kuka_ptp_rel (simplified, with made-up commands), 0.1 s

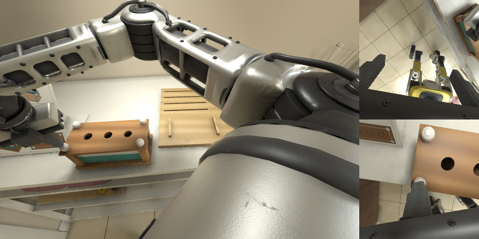R joints 95 11 -97 85 -95 86 98, 479 -1 1004, 18 -7 -98, -38 -92 0, 0. L joints 145 39 -112 100 133 -99 56, 365 171 1254, 0 0 -100, 0 -100 0, 110. Torso joints 458. Base. Head -49 48. Camera 91 -60 1329, 44 -51 -74, -76 -65 0

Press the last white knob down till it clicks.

R: PTP_REL {A1 -0.51, A2 -0.05, A3 -0.36, A4 -0.04, A5 -0.47, A6 -0.48, A7 0.13}
